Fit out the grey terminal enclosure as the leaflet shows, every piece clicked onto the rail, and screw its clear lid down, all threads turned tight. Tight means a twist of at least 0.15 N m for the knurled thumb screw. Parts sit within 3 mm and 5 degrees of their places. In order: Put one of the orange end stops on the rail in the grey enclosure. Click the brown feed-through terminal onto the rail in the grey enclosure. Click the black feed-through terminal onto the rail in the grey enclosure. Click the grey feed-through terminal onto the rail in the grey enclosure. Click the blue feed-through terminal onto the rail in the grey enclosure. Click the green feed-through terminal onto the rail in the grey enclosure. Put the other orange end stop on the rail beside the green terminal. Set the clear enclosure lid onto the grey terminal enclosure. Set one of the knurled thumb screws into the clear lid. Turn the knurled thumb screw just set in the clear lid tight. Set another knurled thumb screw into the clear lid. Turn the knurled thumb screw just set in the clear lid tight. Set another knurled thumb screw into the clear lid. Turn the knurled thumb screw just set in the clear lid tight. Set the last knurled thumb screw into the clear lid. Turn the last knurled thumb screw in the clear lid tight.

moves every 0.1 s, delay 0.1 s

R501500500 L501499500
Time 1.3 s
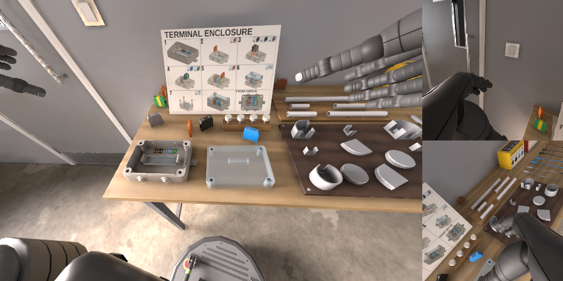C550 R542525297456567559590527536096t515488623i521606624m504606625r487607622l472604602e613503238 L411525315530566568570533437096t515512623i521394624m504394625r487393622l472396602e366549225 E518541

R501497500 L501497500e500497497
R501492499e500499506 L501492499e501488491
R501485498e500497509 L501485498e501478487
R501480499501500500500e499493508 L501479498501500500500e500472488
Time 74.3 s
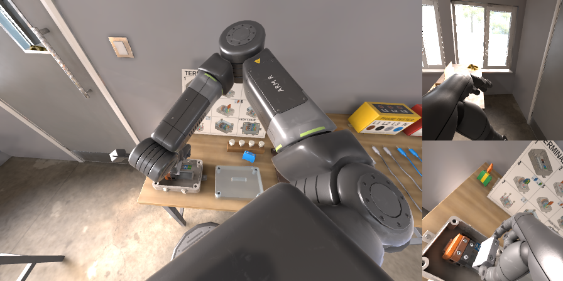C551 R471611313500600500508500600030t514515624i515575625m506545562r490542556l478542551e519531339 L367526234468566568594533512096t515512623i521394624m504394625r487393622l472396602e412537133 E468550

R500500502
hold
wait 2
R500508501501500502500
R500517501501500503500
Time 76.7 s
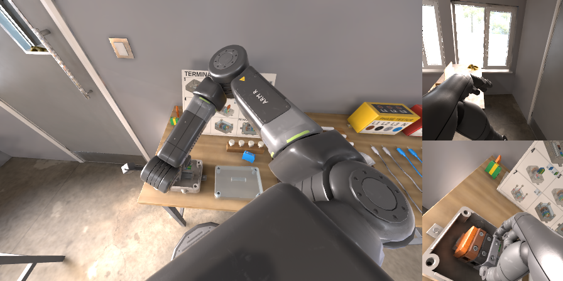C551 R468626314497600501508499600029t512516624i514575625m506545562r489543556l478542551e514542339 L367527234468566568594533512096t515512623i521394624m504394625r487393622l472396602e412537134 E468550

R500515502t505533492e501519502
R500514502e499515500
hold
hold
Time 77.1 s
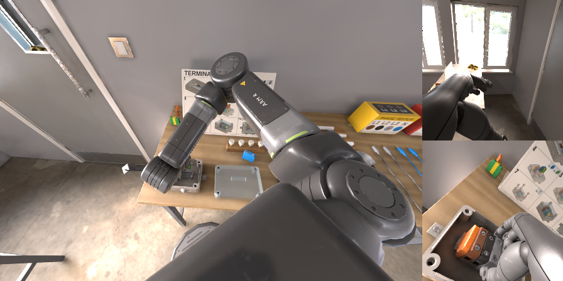C551 R468628314497600501508499600029t512515624i514575625m506545562r489543556l478542551e515547341 L367526234468566568594533512096t515512623i521394624m504394625r487393622l472396602e411537134 E468550

R501510501
hold
R501508501
R501503501
R502500501
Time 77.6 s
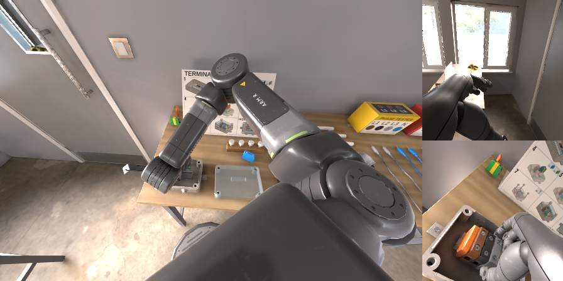C551 R468628314497600501508499600030t512515624i514575625m506545562r489543556l478542551e515547341 L367526234468566568594533512096t515512623i521394624m504394625r487393622l472396602e412537134 E468550

R502497501
R502496500
R502496500
hold
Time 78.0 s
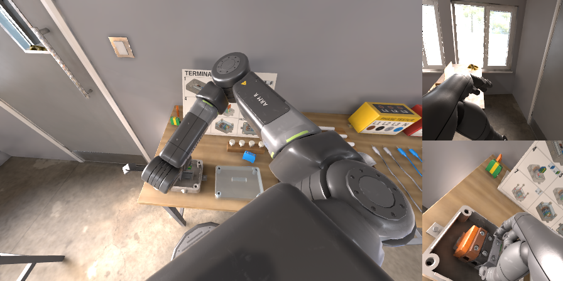C551 R469627313497600501508499600030t513515624i514574625m506545562r489543556l478542551e516547340 L367526234468566568594533512096t515512623i521394624m504394625r487393622l472396602e412537133 E468550

hold
R502497501t502517497i503484497
R502498501t499500500i500499500
Rt500499500i500501500
Rt499499500i499502500
Rt500499500i500502500
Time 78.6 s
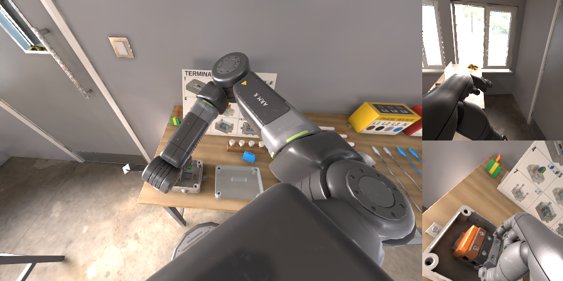C551 R469627313497600501508499600033t513513624i514577625m506545562r489543556l478542551e516547340 L367526234468566568594533512096t515512623i521394624m504394625r487393622l472396602e412537133 E468550

R501496501t500498500i500502500
R500480501t501493500i500508500m500499504r500498503l500499503
R501460501500499500500t501494500i500508500m500498507r501497504e507472499
R503444502500494500500t502496500i501506500m500499508r500498507l501498506e518459500
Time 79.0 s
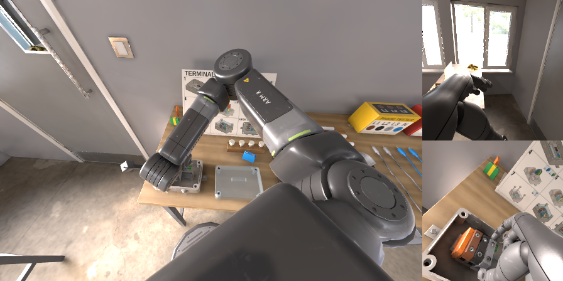C551 R469621313497600501508499600039t514509625i514582625m506544564r490542558l478541552e517545340 L367526234468566568594533512096t515512623i521394624m504394625r487393622l472396602e412537133 E468550

R506436503500489500500t501500500m500499507r500499505l500499504e529455500
R509434503499486499500m500500505r500500504l500500503e537457498
R510432503499486499500l500500502
R509433503500486500500r500500502
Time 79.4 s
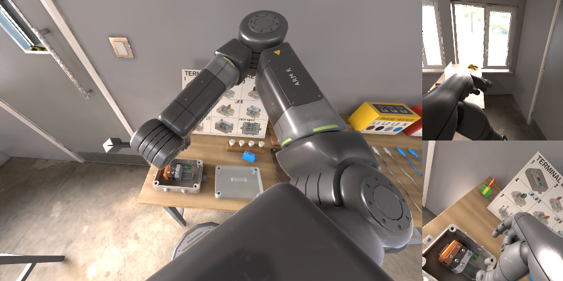C551 R472595314498600500492499600042t515507624i515586625m506543573r490540564l478540557e528527340 L367526234468566568594533512096t515512623i521394624m504394625r487393622l472396602e412537133 E468550

R510434504500486500500r500500502
R517437506500487499500l501500501
R527442509500487499500e559485491
R542457513500486500500e572501490
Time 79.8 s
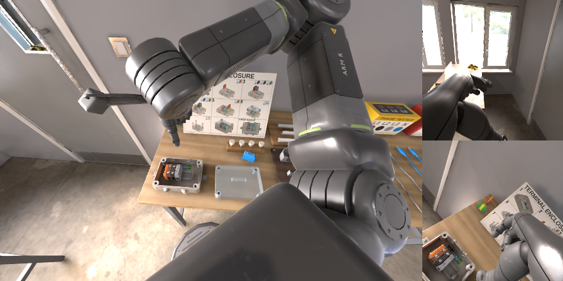C551 R478568315498600500473499596042t515507625i515586625m506543574r490540566l478540559e547515338 L367526234468566568594533512096t515512623i521394624m504394625r487393622l472396602e412537133 E468550

R555473516499486500500m500500501l500499501
R563488519499486499500
R565497520500486499500
R565500520500486499500
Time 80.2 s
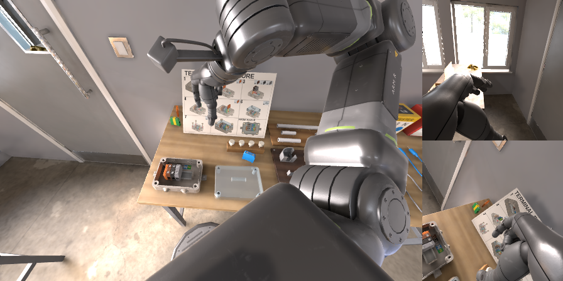C551 R500558321498600500454499589042t515507625i515586625m506543574r490540566l478539560e579522332 L367526234468566568594533512096t515512623i521394624m504394625r487393622l472396602e412537133 E468550

R565502519500486499500
R563509519500486499500
R559520518500486499500
R547537514500486499500e538552437
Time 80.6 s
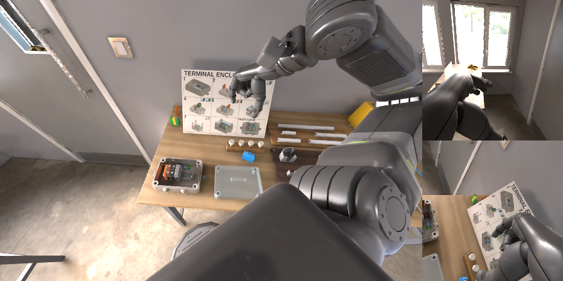C551 R526560329498600499438499578042t515507625i515586625m506543575r490540566l478539560e610545314 L367526234468566568594533512096t515512623i521394624m504394625r487393622l472396602e411537133 E468550

R532552510501486499500e527545440
R519562507501486499500e518535446
R511565505500486499500e513522453
R508566503500486499500e508514461
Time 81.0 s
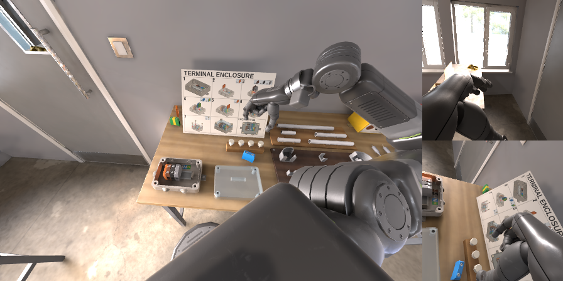C551 R539582333499600499424500564042t515507625i515586625m506543575r490540566l478539560e622563290 L366526234468566568594533512096t515512623i521394624m504394625r487393622l472396602e411537134 E468550

R508564503501487500500e505509467
R508558503501488500500e503504477
R506548503501490500500e502503486
R503528502e501501493
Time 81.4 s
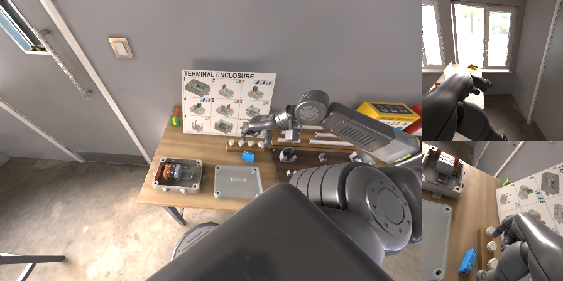C551 R542608334500600500413500549042t515507625i515586625m506543575r490540566l478539560e624567277 L366526234468566568594533512096t515512623i521394624m504394625r487393622l472396602e411537134 E468550

R501510501
hold
hold
hold
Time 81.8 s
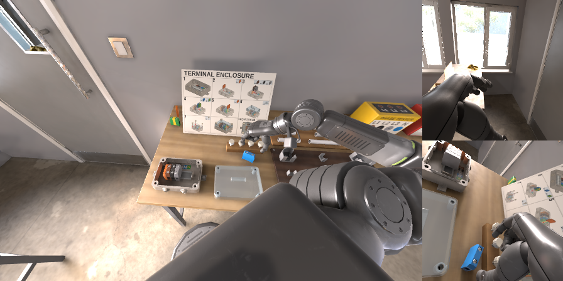C551 R543613334500600500412500547042t515507625i515586625m506543575r490540566l478539560e625567275 L366526234468566568594533512096t515512623i521394624m504394625r487393622l472396602e411537134 E468550

hold
R499499501
R498499501
hold
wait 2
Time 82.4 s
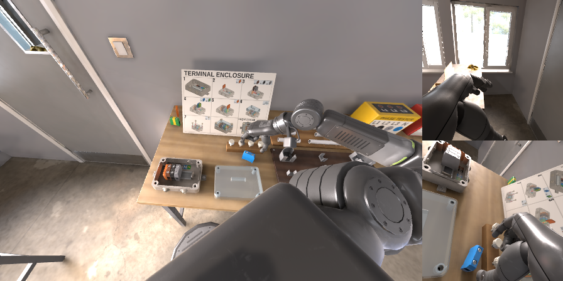C551 R542613334500600500412500547042t515507625i515586625m506543575r490540566l478539560e624567276 L366526234468566568594533512096t515512623i521394624m504394625r487393622l472396602e411537134 E468550

R499513501
R499526501500499499500
R500531501e500500501
R500527501e499502501
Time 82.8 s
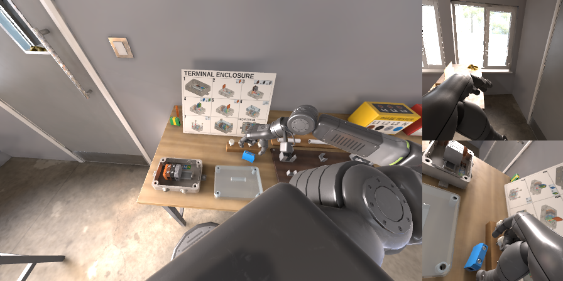C551 R542619334500600500411500546042t515507625i515586625m506543575r490540566l478539560e625566277 L366526234468566568594533512096t515512623i521394624m504394625r487393622l472396602e411537134 E468550

R500521501e500500500
R499515500e500495503
R499508501e502494501
Re500499500
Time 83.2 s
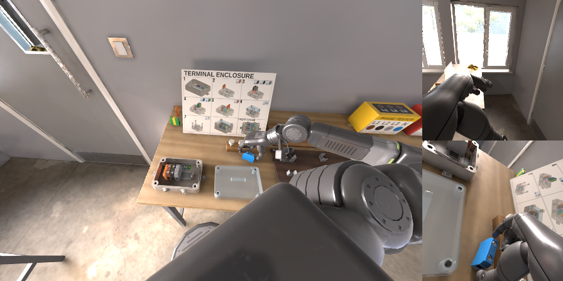C551 R542627334500600500411500546042t515507625i515586625m506543575r490540566l478539560e624565278 L366526234468566568594533512096t515512623i521394624m504394625r487393622l472396602e411537134 E468550

hold
hold
Rt500502500i500497500
Rt500504500i500495500
Ri500495500
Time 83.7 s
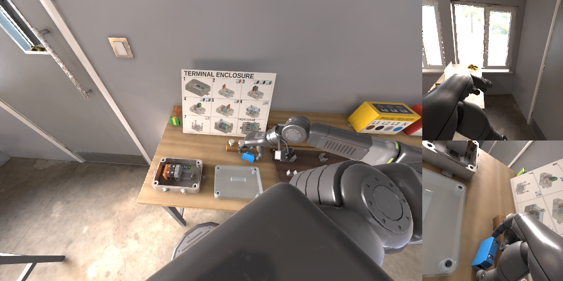C551 R542628334500600500411500546042t515508625i515585625m506543575r490540566l478539560e624565278 L366526234468566568594533512096t515512623i521394624m504394625r487393622l472396602e411537134 E468550

Rt500504500i500495500
Rt500503500i500495500
Rt500503500i500495500
Rt500503500i500495500
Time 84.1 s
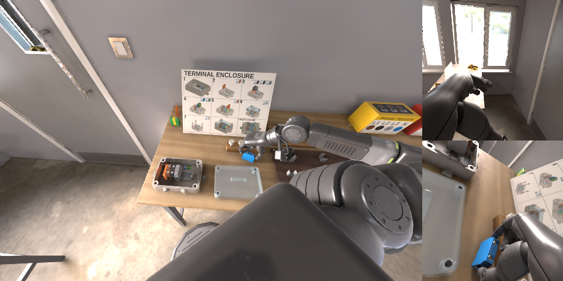C551 R542628334500600500411500546034t515512625i515579625m506543575r490540566l478539560e624565278 L366526234468566568594533512096t515512623i521394624m504394625r487393622l472396602e411537134 E468550

Rt500504500i501500500
Rt501506499i501494499m500500499r500500499
Rt501513498i501487498m500500497r500500497l501501498
R499497500t502518497i502480496
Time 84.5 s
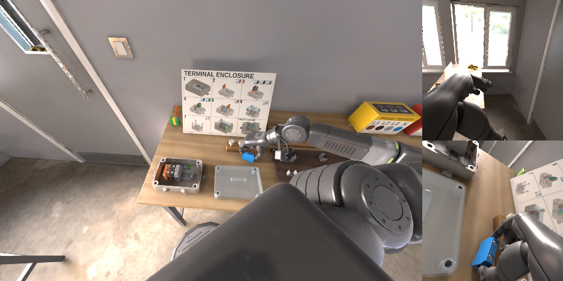C551 R542628334500600500411500546031t515514624i515577625m506543574r490540566l478539560e624565278 L366526234468566568594533512096t515512623i521394624m504394625r487393622l472396602e411537134 E468550

R499481501m500500497r500500497l501501497
R499462501t501519497i502480496m500500497r500500497
R497445500m500500497l500500498e500502496
R494436499t501520497m500500497r500500497l500500498e499504503
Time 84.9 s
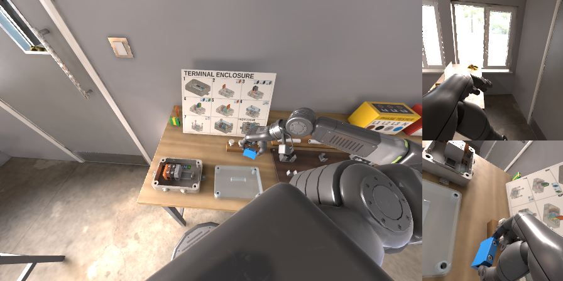C551 R542618334500600500411500546030t515515624i515575625m506544570r490540562l479540556e625565277 L366526234468566568594533512096t515512623i521394624m504394625r487393622l472396602e411537134 E468550

R492432499e498502513
R491432499499500500500i502481496m500500497r500501497l500501498e496496523
R491433499e494491530
R491433499m500500497r500501497l500501498e492486535
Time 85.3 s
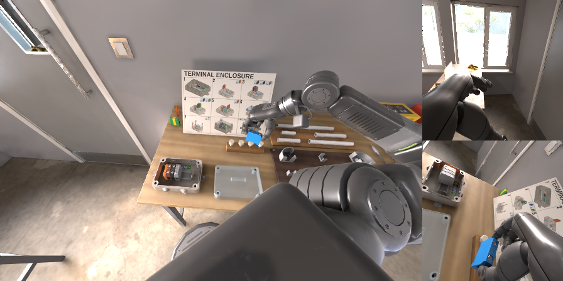C551 R539590333500600500411500547030t515515624i515575625m506544567r490541559l479540554e624565282 L366526234468566568594533512096t515512623i521394624m504394625r487393622l472396602e411537134 E468550

R487434498e489482541
R480436496m500501498r500501498l500501498e485475546
R465447491500503500500
R451461487500507500500
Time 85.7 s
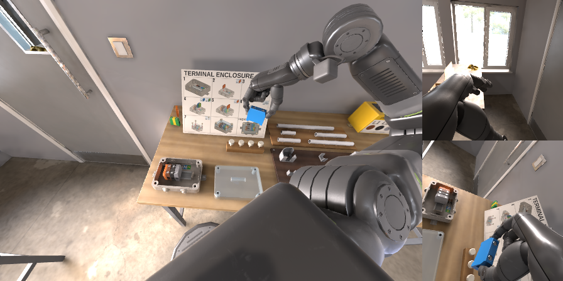C551 R533563331500600500412500547030t515515624i515575625m506544564r490542556l478542552e619557298 L366526234468566568594533512096t515512623i521394624m504394625r487393622l472396602e411537134 E468550

R441480483500513500500m500501499r499502499
R436492482499519500500e452450550
R434499481499523500500e438444548
R435501481500524500500
